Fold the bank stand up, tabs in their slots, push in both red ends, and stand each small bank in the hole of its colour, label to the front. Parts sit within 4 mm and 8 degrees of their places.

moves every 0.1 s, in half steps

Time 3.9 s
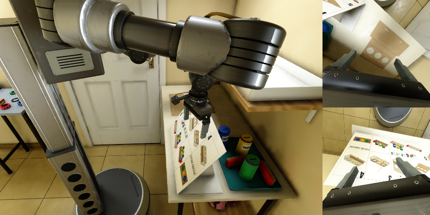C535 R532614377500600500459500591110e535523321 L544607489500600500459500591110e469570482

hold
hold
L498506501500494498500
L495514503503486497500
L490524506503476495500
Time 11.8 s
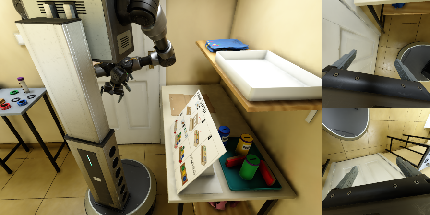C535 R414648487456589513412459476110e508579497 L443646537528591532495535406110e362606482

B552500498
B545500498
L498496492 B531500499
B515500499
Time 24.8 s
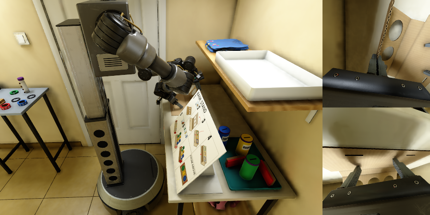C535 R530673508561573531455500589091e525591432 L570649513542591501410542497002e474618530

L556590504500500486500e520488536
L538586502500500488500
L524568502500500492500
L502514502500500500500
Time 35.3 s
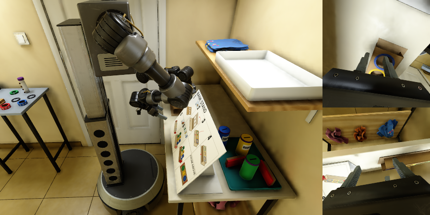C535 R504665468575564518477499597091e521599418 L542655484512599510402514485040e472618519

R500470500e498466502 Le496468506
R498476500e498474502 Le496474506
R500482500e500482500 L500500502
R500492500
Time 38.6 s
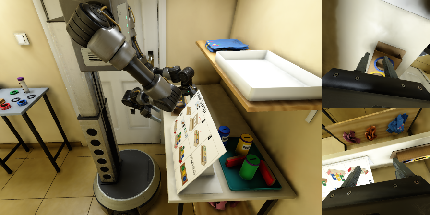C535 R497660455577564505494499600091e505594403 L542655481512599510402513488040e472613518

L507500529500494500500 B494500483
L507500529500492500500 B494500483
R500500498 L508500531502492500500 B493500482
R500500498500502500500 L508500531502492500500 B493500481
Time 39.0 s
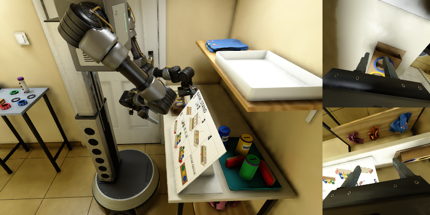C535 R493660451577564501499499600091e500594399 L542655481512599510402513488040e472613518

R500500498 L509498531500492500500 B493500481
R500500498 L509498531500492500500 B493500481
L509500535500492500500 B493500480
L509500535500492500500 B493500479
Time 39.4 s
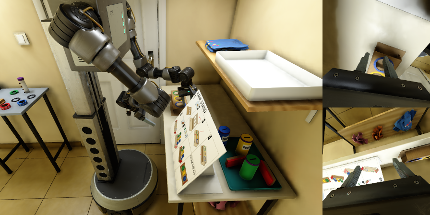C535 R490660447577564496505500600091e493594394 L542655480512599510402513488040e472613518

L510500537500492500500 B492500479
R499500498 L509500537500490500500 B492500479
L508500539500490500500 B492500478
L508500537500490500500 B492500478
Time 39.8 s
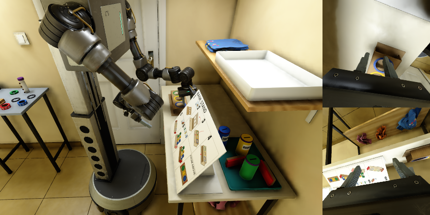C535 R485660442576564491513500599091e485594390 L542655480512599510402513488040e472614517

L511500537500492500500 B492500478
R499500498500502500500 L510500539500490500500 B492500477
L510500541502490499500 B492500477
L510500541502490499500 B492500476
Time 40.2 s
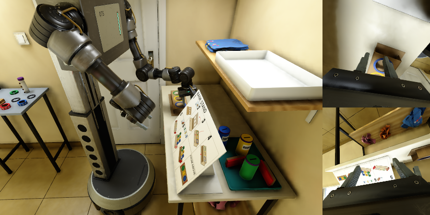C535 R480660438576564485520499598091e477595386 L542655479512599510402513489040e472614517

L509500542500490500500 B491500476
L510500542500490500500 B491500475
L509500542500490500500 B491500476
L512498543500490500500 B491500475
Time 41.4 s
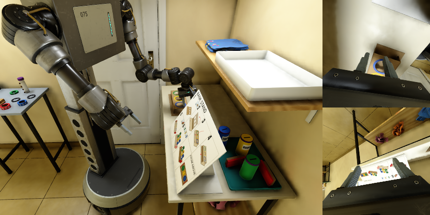C535 R462660427570564469541499591091e448595377 L542655479512599510402513489040e472615515

L510498547500488500500 B491500474
L511498547500490500500 B491500474
L511500547502490499500 B490500474
L511500548502488499500 B490500474
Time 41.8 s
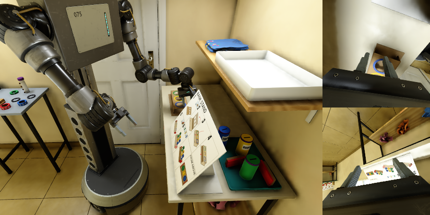C535 R456660424568564463548499588091e437595376 L542655479512599510401513489040e471615515

L510500549500488500500e493500511 B491500473
L510500547500488500500e492502507 B491500473
L511502544500488500500e493502510 B490500474
L510500545500488500500 B490500475
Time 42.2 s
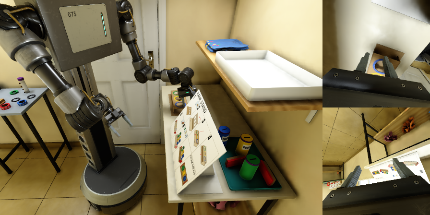C535 R449660422565564458555499584091e427595375 L542655478513599510402514489040e470615513

L511498548500488500500 B491500474
L511498549500490500500 B491500474
L511500546500488500500 B491500474
L510500546500488500500 B491500475
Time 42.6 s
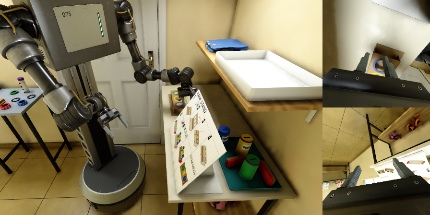C535 R442660420561564453561500579091e416594375 L542655479512599509402513489040e469615512

L510500546501488498500 B491500475
L510500547501490498500 B490500475
L509500546500490500500 B491500474
L510500546500488500500 B491500474
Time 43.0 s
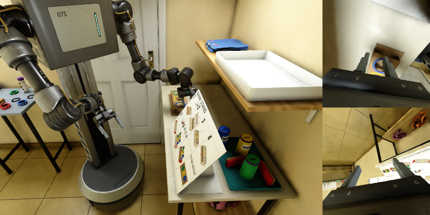C535 R436660419558564449566499575091e406594376 L542655479513599509402514489040e469615512

L511500546502488501500 B491500475
L511500547502490501500 B491500476
R502500501 L509500547500490500500 B491500476
L509500544500488500500 B491500476
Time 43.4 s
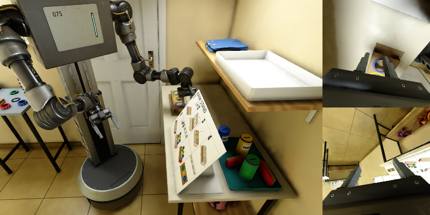C535 R429660418554564445572500569091e396594378 L542655479512599510402513489040e468615511

L510500544501488498500 B492500477
L509500543501490498500 B492500477
R502500501 L510500543500490500500 B492500477
L509500542500490500500 B491500477
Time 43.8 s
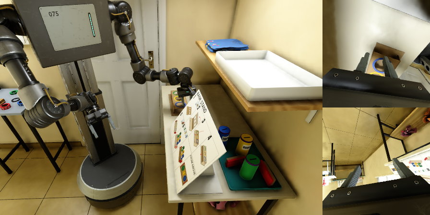C535 R422660418550564441577500564091e387595380 L542655479513599510402514488040e468615511

L509498541500490500500 B492500478
L507500542500490500500 B492500479
L509500540500490500500 B492500479
R501500498500498500500 L508500539502490501500 B492500479
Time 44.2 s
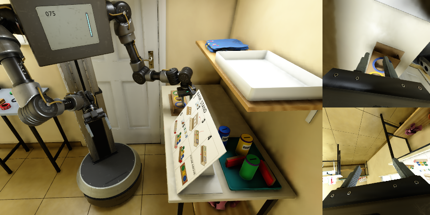C535 R416660419546564438581499559091e379595383 L541655480512599509402514488040e467615510

L508498539500490500500 B493500479
R502500501 L508500541500490500500 B493500480
L508500538500492500500 B493500481
L507500537502492501500 B493500481
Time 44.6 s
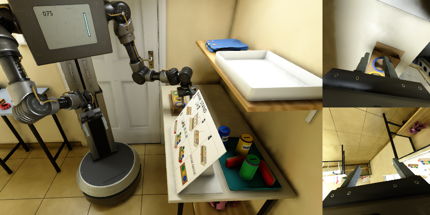C535 R411660419543564436584499555091e372594386 L541655480512599510402513488040e466615509

L507500537501492498500 B493500482
L508500535501490498500 B493500482
R502498501 L507500534500492500500 B494500483
L508498532500492500500 B494500483
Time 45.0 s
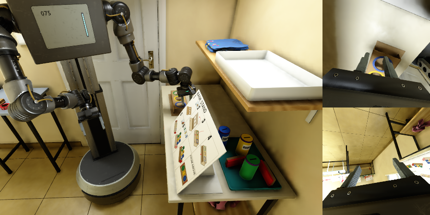C535 R406660420539564434586500550091e365594389 L541655481513599510402514487040e466615509

R502500501 L506500533500492500500 B494500484
L507500532500492500500 B494500484
R501500502500498500500 L505500531500492500500 B495500485
L506500529500494500500 B495500486
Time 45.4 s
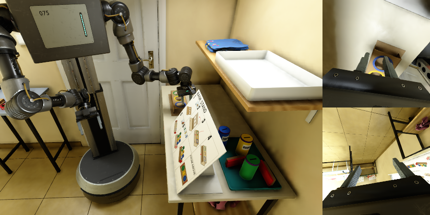C535 R403660421536564432588500547091e360594392 L541655482512599510402514487040e465615509

L506500531502494501500 B495500486
L505500528502494501500 B495500487
R502500500 L504498526500494500500 B495500487
L504500526500494500500 B495500488
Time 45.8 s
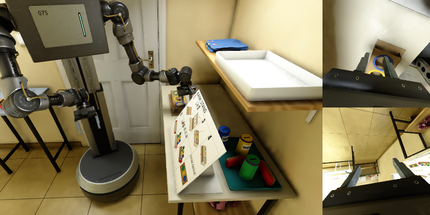C535 R399660422534564431590500543091e355594394 L541655483512599510402513486040e465615509

L504500526500494500500 B496500488
L505500524500494500500 B497500490
R502500500500498500500 L504500521500494500500 B496500490
L504500521 B496500491
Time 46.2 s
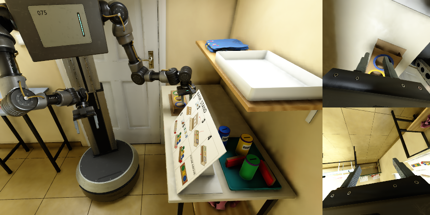C535 R397660423532564430591500541091e352594397 L541655483512599510402513486040e465615508

L504500521500496500500 B497500491
R502500502 L502498519500496498500 B497500492
L503500515500496500500 B497500493
R502500500 L503500517500496500500 B498500493
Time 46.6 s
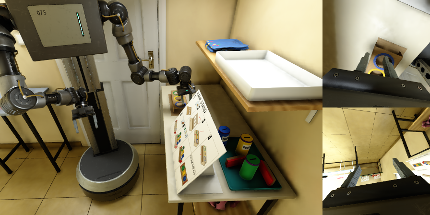C535 R395660424530564429592500539091e349594399 L541655484512599510402514486040e464615508

R502498500 L503500515500496500500 B498500494
R502500500500498500500 L500500512 B498500495
R502500500 L502500512500496500500 B498500496
L500500512 B499500496
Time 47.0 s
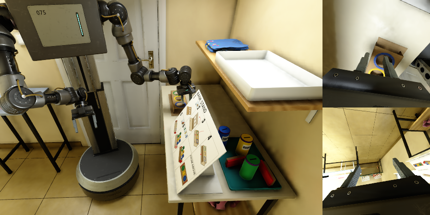C535 R394660425530564429592500538091e348594400 L541655485512599510402514485040e464615508

L502500511 B499500497
R502500500 L501500508 B499500497
L501500506500498500500
L499500506
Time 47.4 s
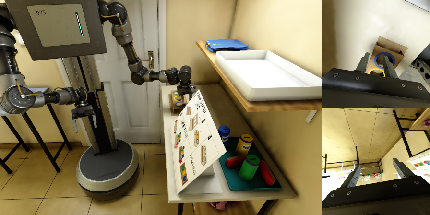C535 R394660425529564429593500537091e347594400 L541655486512599510402513485040e464615508

R502500500500498500500 L500500502
L501500494502502500500
L500498486
L500498488500504500500 B501500501
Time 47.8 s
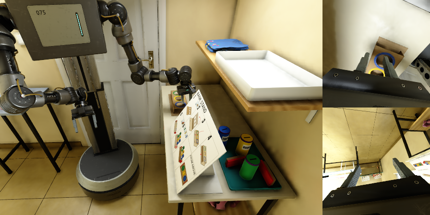C535 R394660425530564429592500538091e347594400 L542655485512599511402513485040e465615508

L499500496 B502500501
R500500500 L499500504 B503500501
L499500506 B504500501
L497500506 B504500501
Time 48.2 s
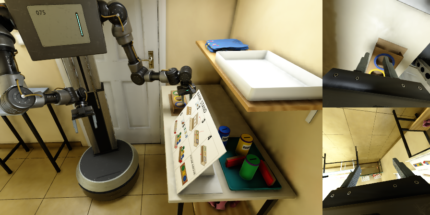C535 R394660424530564429592500538091e348594399 L542655484512599510402514486040e465615507

R502500500 L497500506 B504500501
L495500507e490502498 B505500502
L495500509e490502498 B505500502
L495500509e490502500 B506500502
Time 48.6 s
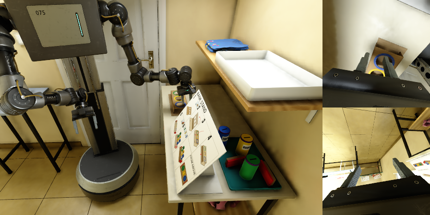C535 R396660422530564429592500539091e349594397 L542655484512599510402513485040e464615505

L496498510 B506500502
L496498510 B507500502
L494500511 B507500502
L494500513 B508500502
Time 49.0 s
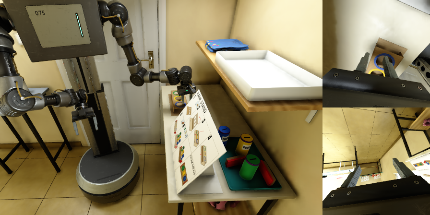C535 R397660420531564429592500539091e350594394 L542655484512599510402513485040e463616504

L494500513500502500500 B509500503
L494500513 B509500503
L492500513 B509500503
L492500513 B510500503
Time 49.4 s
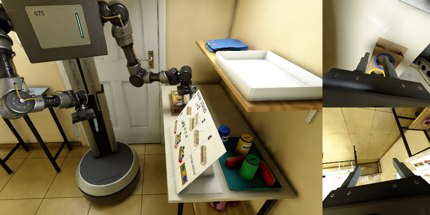C535 R399660416531564429592500540091e352594391 L542655485512599510402513485040e462616502

L491500515 B511500503
R502500500 L493500515500502500500 B511500503
L493500515 B511500503
L491500517 B511500504
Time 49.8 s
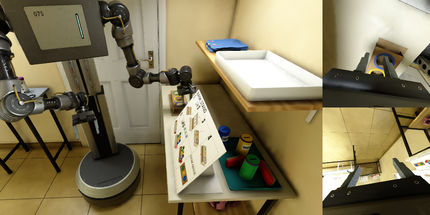C535 R401660412532564430591500541091e355594386 L542655485512599510402513485040e462616498

R500500500500498500500 L489500518 B512500504
L491500519500502500500 B513500504
L491500517 B513500504
R500500500 L491500517 B513500504
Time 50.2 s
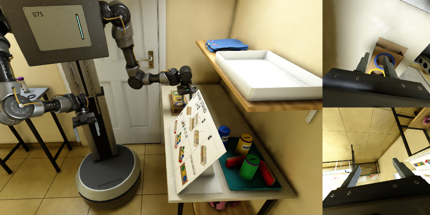C535 R404660407533564430590500543091e358593381 L542655485512599510402514485040e461616495

L488500518502502500500 B513500504
L488500520 B514500504
L490500520500502500500 B514500504
L490500518 B515500504
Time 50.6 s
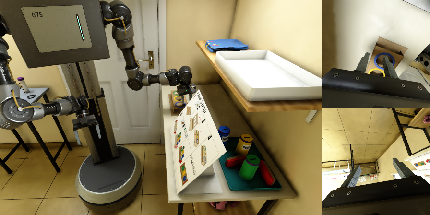C535 R407660403534564431590500544091e361594375 L542655485512599510402514485040e460617491

L490500518500502500500 B515500504
L488500520 B515500505
L487500524500502500500 B516500505
L487498524 B516500505
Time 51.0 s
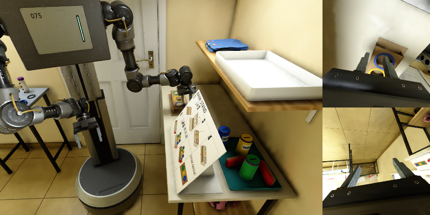C535 R410660397535564431589500545091e365594369 L542655485512599510402514485040e459617486

L489498522500502500500 B516500504
L487500522 B516500504
L487500522500502500500 B517500505
L487500524 B517500505
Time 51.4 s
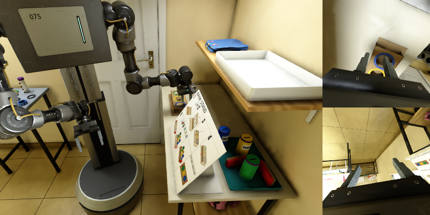C535 R413660391536564432589500546091e369594362 L542655485512599510402513485040e459617480

L488500524500502500500 B517500505
L488500524 B517500505
L488500524500502500500 B517500505
L486500523 B518500505
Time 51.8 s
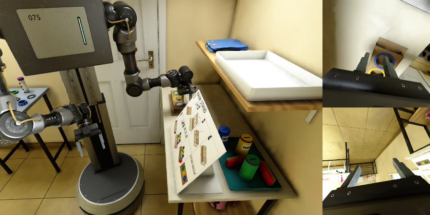C535 R417660384537564432588500547091e373594355 L542655485512599510402513484040e460617473

L486500523502502500500 B518501505
L486500523502502500500 B518501506
L487500526 B518500505
L488500524500502500500 B518500503
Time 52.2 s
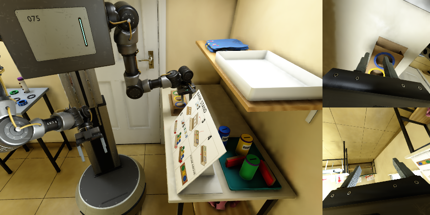C535 R421660378538564433587500549091e378594348 L541655486512599511402513484040e460617467

L488500522500504500500 B518500504
L486500523 B518500506
L485500527 B518501506
L486500527500502500500e496502484 B518501505
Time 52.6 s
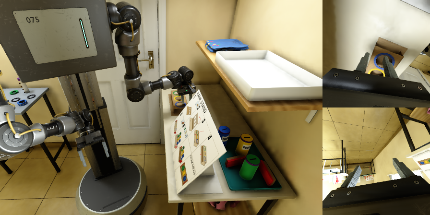C535 R425660372539564433587500550091e383594340 L542655485512599510402513484040e462618459

L487500525 B518500504
L486500521500502500500 B518500503
L486498521500502500500 B518500505
L486500525500502500500 B518500506
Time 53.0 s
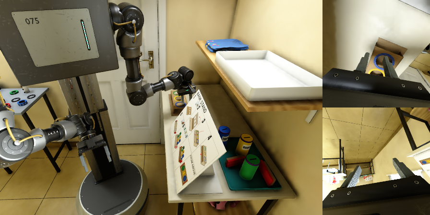C535 R430660364540564434586500551091e387594333 L542655485512599510402514484040e465618450

L486500527 B518500505
L486500527500502500500 B518500505
L486500525 B518500505
L487500523502502501500 B517500505
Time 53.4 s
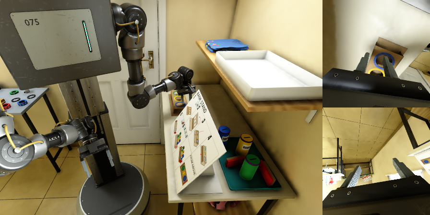C535 R435660358541564435585500553091e392594326 L541655485512599510402514484040e469618443

L487500523502502501500 B517500505
L486500525 B518500505
L488500524500502500500 B518500505
L489500522500502500500 B517500505
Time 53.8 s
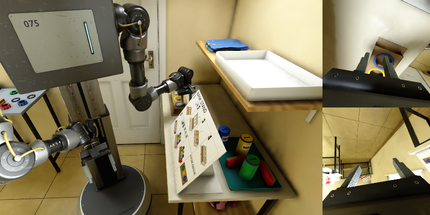C535 R438660353542564435584500554091e397594319 L541655485512599510402514484040e472618437

L489498522500502500500 B517501505
L486498523500502500500 B517501505
L486500523500502500500 B516500504
L490500518500502500500 B515500503
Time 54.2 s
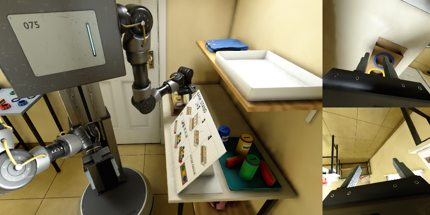C535 R443660346543564436583500555091e402594313 L541655485512599510402514484040e477618431

L490500518500502500500 B516500504
L488500521500502500500 B516500505
L488500523500502500500 B516500504
L488500521 B515500504
